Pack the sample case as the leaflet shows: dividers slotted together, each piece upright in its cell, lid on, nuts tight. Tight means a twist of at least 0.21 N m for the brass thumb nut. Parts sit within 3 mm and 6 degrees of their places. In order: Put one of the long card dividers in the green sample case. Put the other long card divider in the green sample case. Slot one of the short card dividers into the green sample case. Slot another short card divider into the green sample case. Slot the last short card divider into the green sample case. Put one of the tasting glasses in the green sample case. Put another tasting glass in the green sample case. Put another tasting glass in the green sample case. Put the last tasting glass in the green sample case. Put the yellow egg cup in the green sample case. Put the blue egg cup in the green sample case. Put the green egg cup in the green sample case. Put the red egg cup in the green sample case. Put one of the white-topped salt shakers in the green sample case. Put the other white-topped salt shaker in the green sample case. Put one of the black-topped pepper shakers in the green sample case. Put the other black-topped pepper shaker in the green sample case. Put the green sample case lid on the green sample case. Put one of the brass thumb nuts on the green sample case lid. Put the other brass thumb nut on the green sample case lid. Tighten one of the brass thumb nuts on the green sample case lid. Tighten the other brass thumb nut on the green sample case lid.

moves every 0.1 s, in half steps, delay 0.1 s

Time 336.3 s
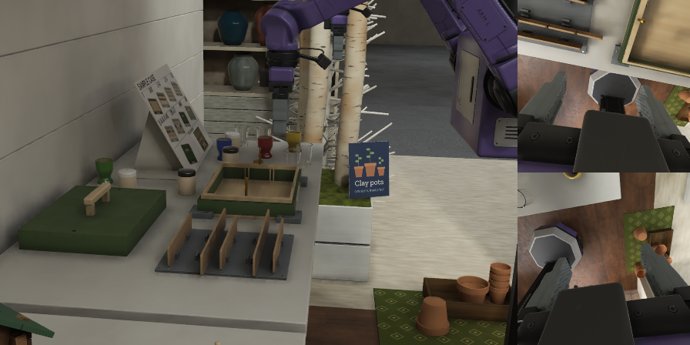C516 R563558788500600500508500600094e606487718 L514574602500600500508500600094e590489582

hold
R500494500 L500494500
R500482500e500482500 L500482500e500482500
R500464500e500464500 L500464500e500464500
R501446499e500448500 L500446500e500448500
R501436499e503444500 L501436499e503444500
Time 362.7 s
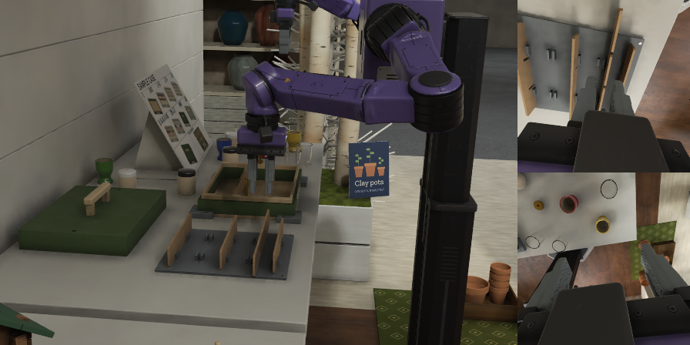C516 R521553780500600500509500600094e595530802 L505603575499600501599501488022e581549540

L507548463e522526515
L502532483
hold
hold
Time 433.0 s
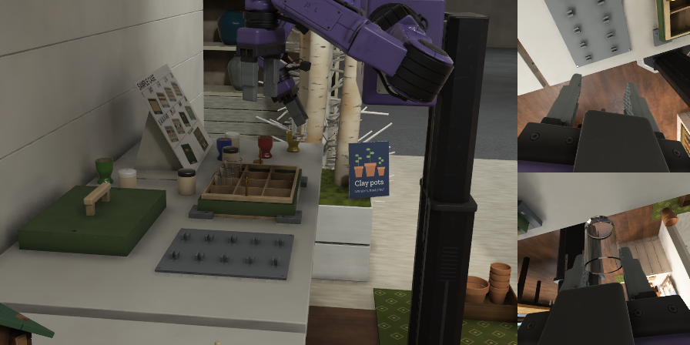C516 R533596724549587489523499597045e546500787 L503553571500600500558500582057e570534536

R436468376499546501500e440482438
R433474373499546501500e442486434
R431476372499546501500e443490429
R431480372497546500500e446492427
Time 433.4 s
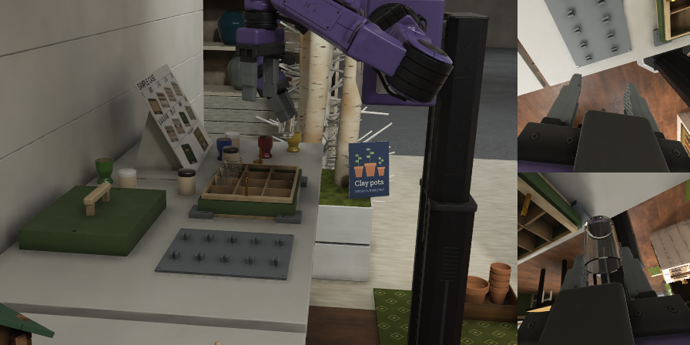C516 R522590704544587478547499588045e536496777 L503553571500600500558500582057e570534536

R430484370497546500500e448496424
R430492370499546501500e450500419
R429500372499546501500
R430508373499546501500
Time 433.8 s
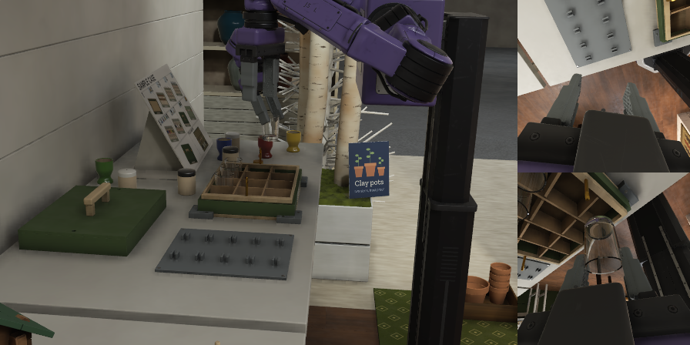C516 R510588682537587467569499573045e527495763 L503553571500600500558500582057e570534536

R430516373497546503500
R430522373497546503500e463520402
R429526375499546501500e468526400
R429528375499546501500e473532397
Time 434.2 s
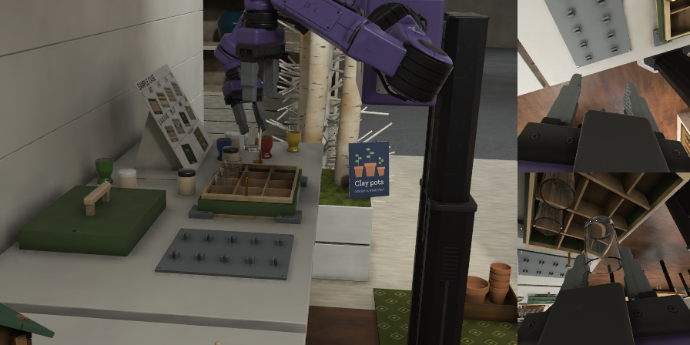C516 R499591661527587458585499552045e519497747 L503553571500600500558500582057e570534536

R429528377499546501500
R430528379497544503500
R436528387499542504500
R446530402500538503500
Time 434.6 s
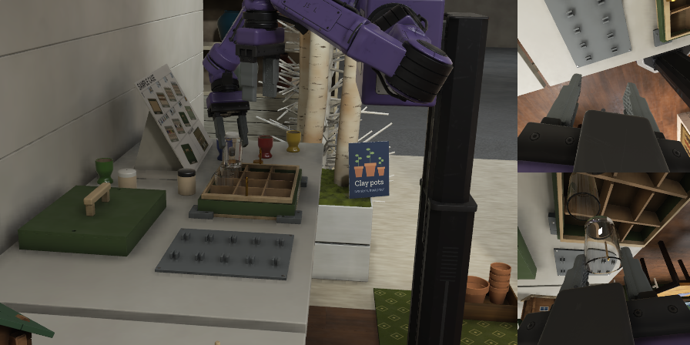C516 R488595643517587453595499532045e515502729 L503553571500600500558500582057e570534536

R463536432500526503500
R478542462499514501500
R491532486
R497518497
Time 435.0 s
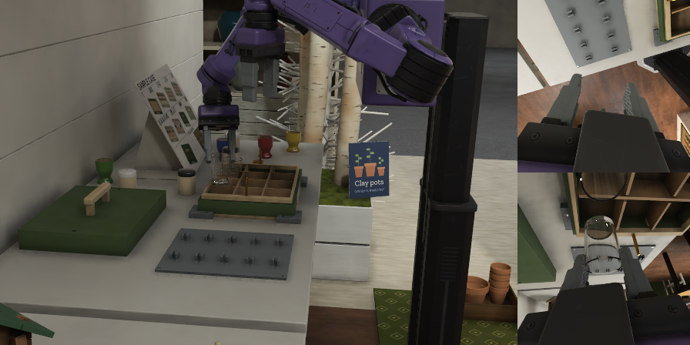C516 R480602629508587451599500515045e515508715 L503553570500600500558500582057e570534536

hold
hold
hold
R501526499
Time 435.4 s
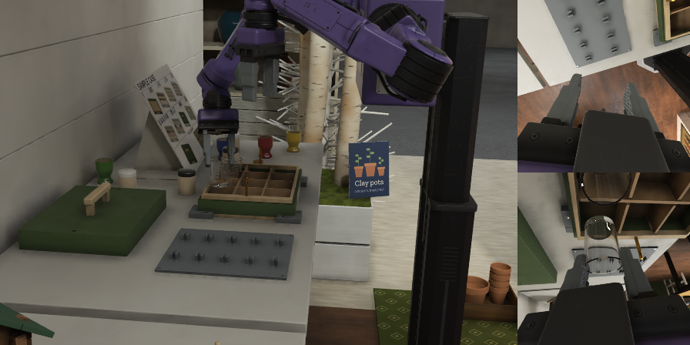C516 R480604629507587451599500515045e515510715 L503553571500600500558500582057e570534536

R504550498
R504568498e494552492
R503566497
R501548499
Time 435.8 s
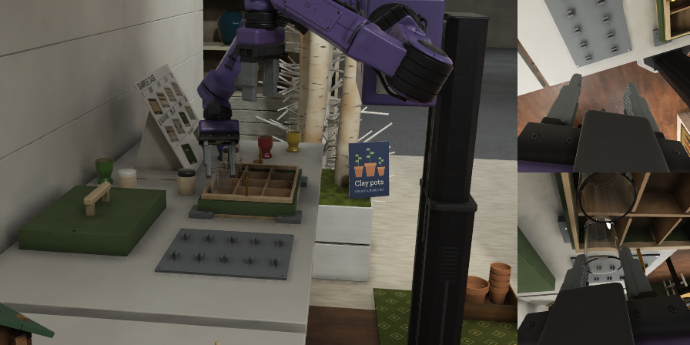C516 R481610629508587451599500515045e515515713 L503553571500600500558500582057e570534536

R503530500500500500512
R501512501
hold
hold
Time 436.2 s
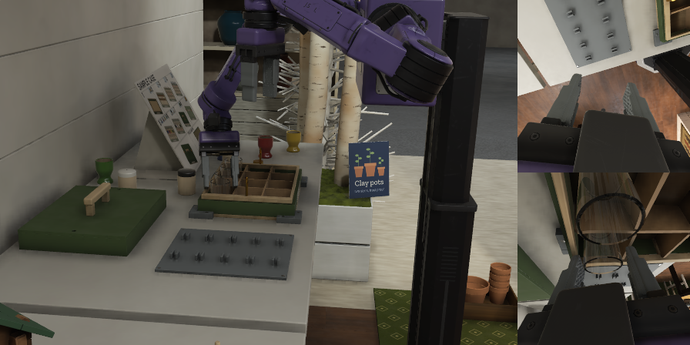C516 R481617628508587451599500515057e514520713 L503553571500600500558500582057e570534536

R499496501
R499476501
R500452500
R500438500
R503440500
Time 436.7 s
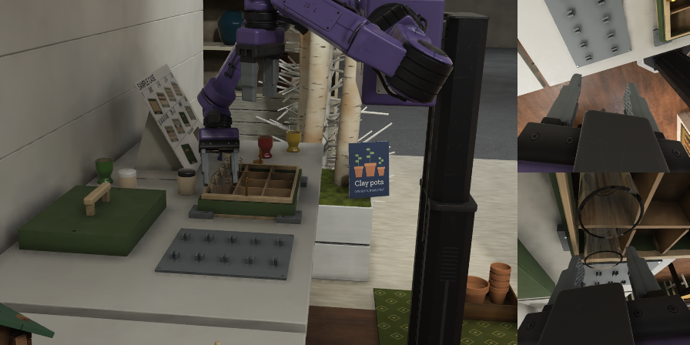C516 R481614628508587451599500515057e514518713 L503553571500600500558500582057e570534536

R503460500
hold
R500494500
hold
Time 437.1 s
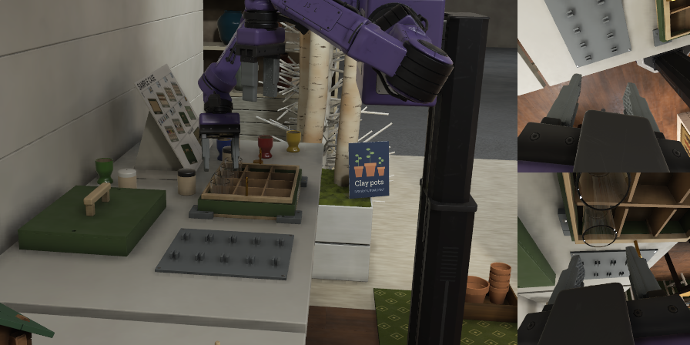C516 R481606628508587451599500515057e515512714 L503553571500600500558500582057e570534536

hold
B501500500
B509500500
B522500500
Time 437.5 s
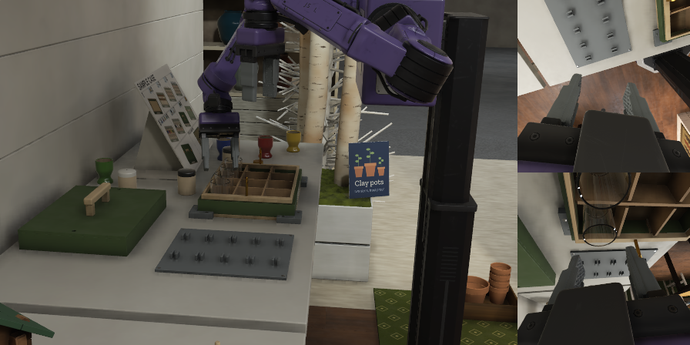C516 R481606628508587451599500515057e515511714 L503553571500600500558500582057e570534536

B532500501
B530500501
B518500501
hold
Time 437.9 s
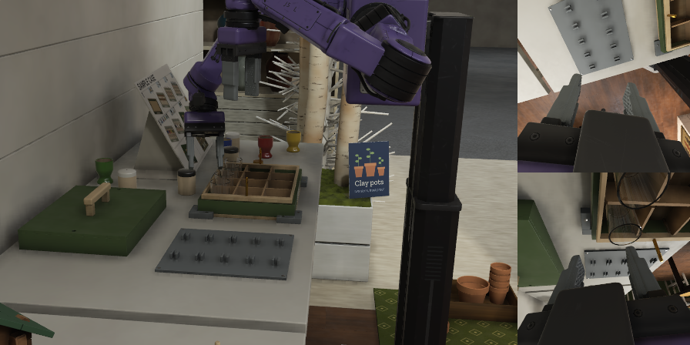C516 R472605629507587451599500515057e504511715 L494553572499600500558500582057e560534537

hold
hold
hold
hold
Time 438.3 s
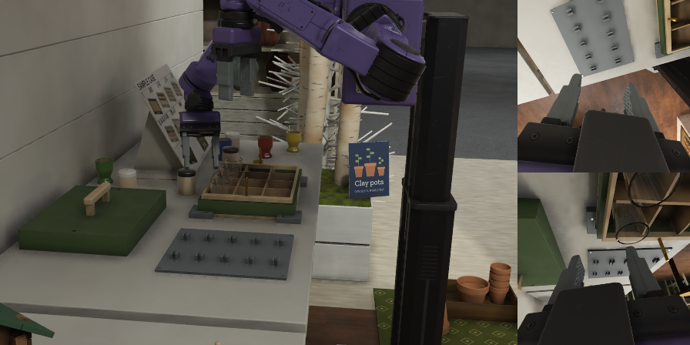C516 R470605629507587451599500515057e503512715 L493553571499600500558500582057e559534537

hold
hold
hold
hold
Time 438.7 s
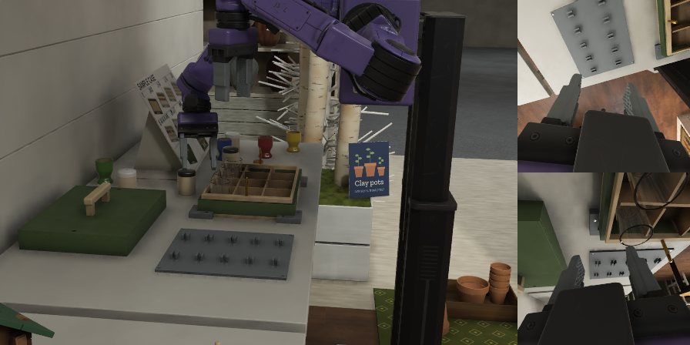C516 R468606629508587451599499515057e503512715 L490553572500600500558500582057e558534537

hold
hold
hold
R513496527500492500500
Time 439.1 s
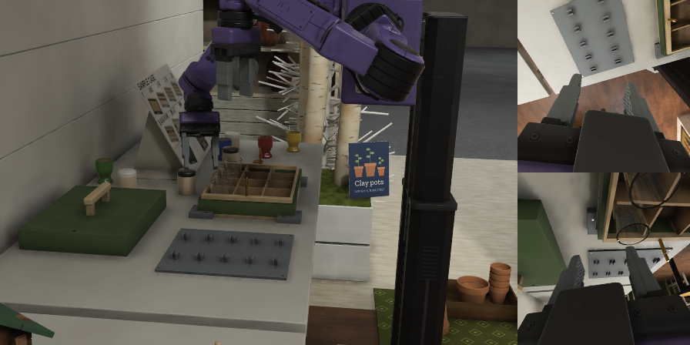C516 R469606629508587451599500515057e503511715 L491553572500600500558500582057e558534537

R528490557500486500503
R544486594500476500500
R551484615500470500500
R557484629500466500500e505466614
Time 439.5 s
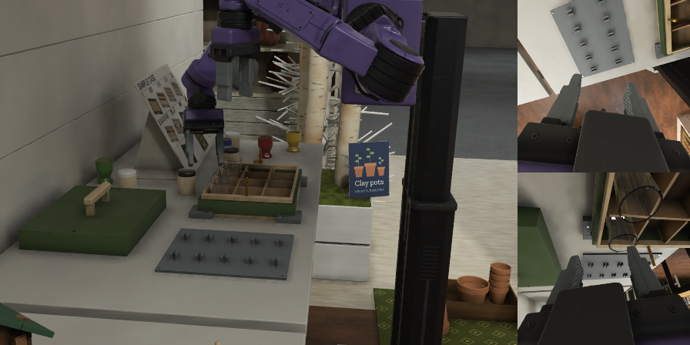C516 R473605637511587451598500522060e502508722 L491553571500600500558500582057e558534537

R560484631500466500500e512472619
R560484631501466499500
R560484631501466499503
R560484631500466497500
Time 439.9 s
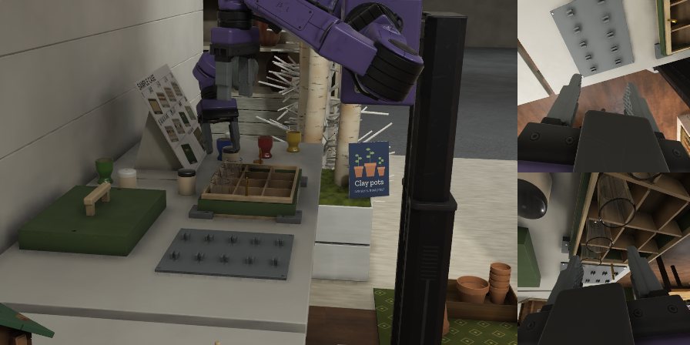C516 R482602659519587454592501540060e504502742 L491553572500600500558500582057e558534537

R562484633500464497500e540484606
R562484633501464499500e547488605
R560484634501464499500
R560490634501466499500
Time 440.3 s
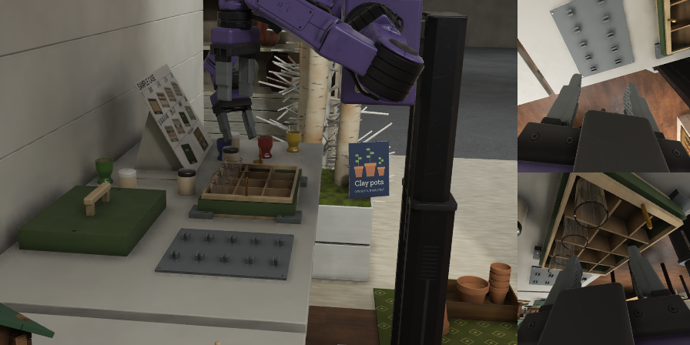C516 R491599678527587458583501555063e511499760 L491553572500600500558500582057e558534537

R560496634501464499504
R562502633501464499500e564502580
R560508634503464497500e567506577
R560514634503466497500e570514574
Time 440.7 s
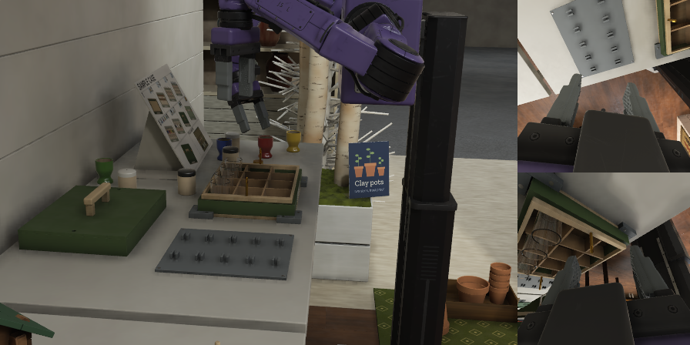C516 R502598703535587465569501573067e522497775 L491553572500600500558500582057e558534537

R559520633501466499500e571516567
R559522633501464499500e574520564
R559524633501464499504
R558524634503464497500
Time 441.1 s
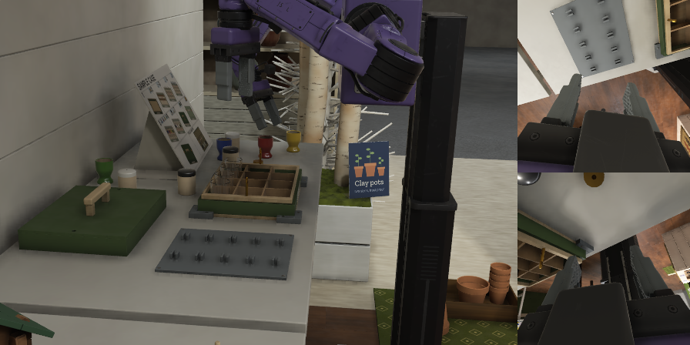C516 R512600726542587473553501585067e534500788 L491553572500600500558500582057e558534537

R558524634503466497503e583524549
R558524634501466499500e588530544
R559524636503466500500e596532541
R558524634503464500500e591528531
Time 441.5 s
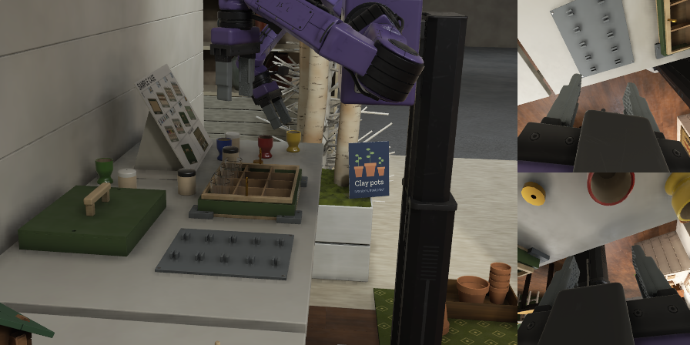C516 R522604748546587481536501593072e549504797 L491553572500600500558500582057e558534537

R556522627504466498500e577516520
R547518608503470497503e548494507
R538514582503478497500e520472497
R523508552503486497500e501470493
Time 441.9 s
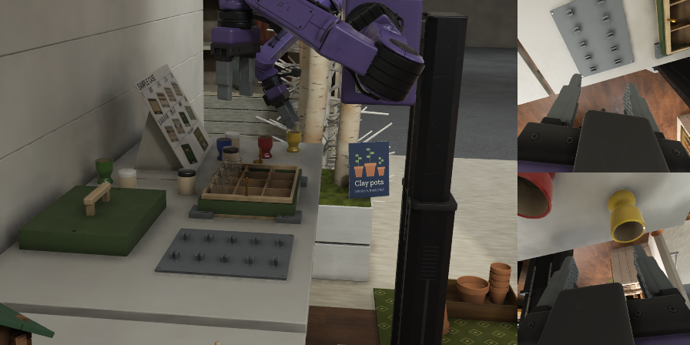C516 R531608770549587491517501599075e563508802 L491553572500600500558500582057e558534537

hold
hold
hold
hold
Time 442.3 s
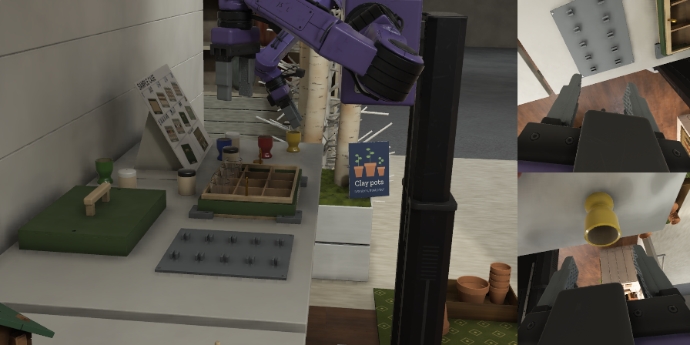C516 R533609776550587494511500599075e563504801 L491553572500600500558500582057e558534537

R496520504e487510502
R492540509e476522502
R492554509
R495552506
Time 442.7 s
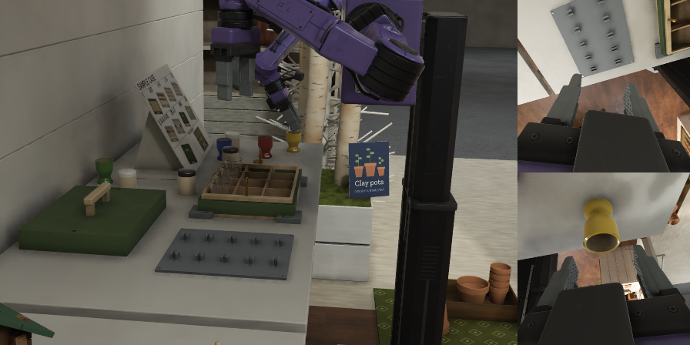C516 R533612776550586495511500599075e561506801 L491553572500600500558500582057e558534537

R497536503500500503500
hold
hold
R499500499500500500467
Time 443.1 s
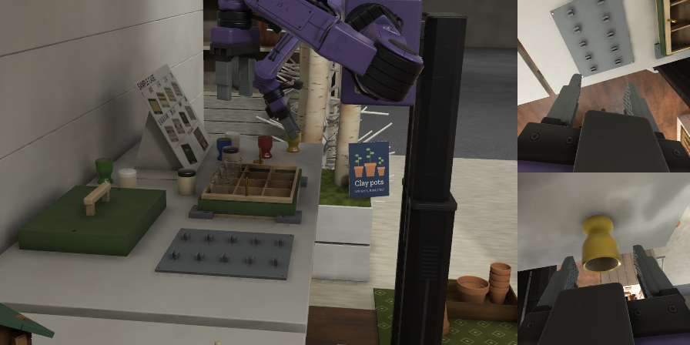C516 R532619777550587495511500599075e559511802 L491553572500600500558500582057e558534537

R499500499
R500500500500500500500
hold
R500496500
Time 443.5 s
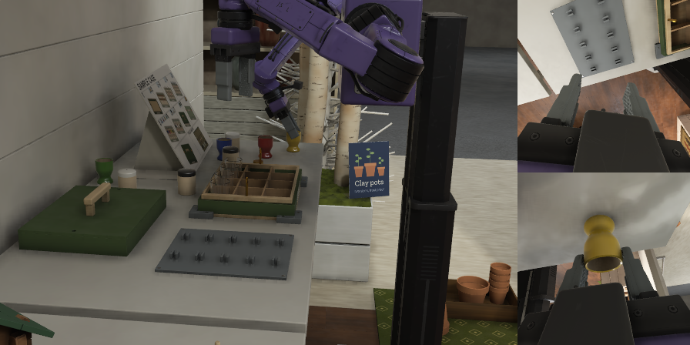C516 R532619777550587495511500599047e559511802 L491553572500600500558500582057e558534537

R498468496500500500493
R497434489e508448488
R490408463e504432482
R484404435e495434479
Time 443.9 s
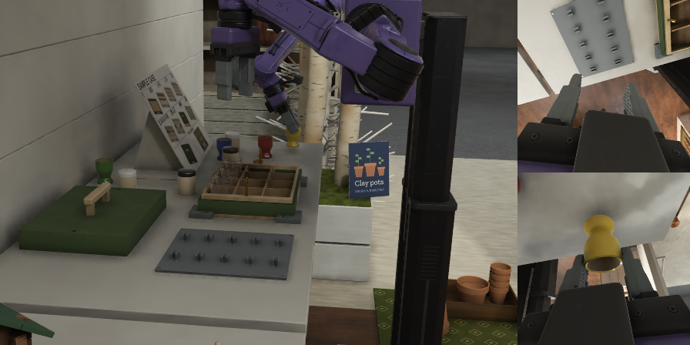C516 R532612776549587495511500599047e560507801 L491553572500600500558500582057e558534537

R479416406e475446477
R473432386e453464474
R471446376499500499504
R468452371
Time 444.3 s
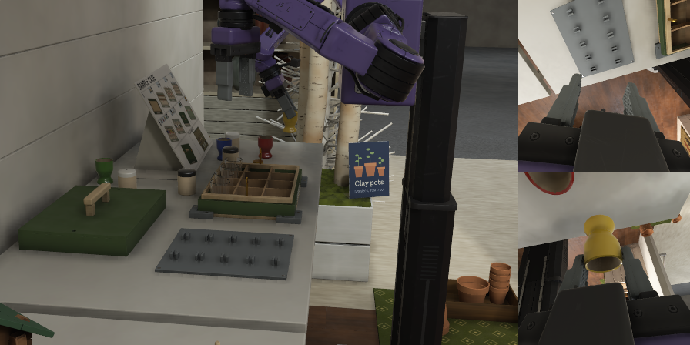C516 R528598761549587496511499599047e557497797 L491553572500600500558500582057e558534537

R469452369e422464451
R468450368e423466444
R468452368e425468440
R468456368e423470430
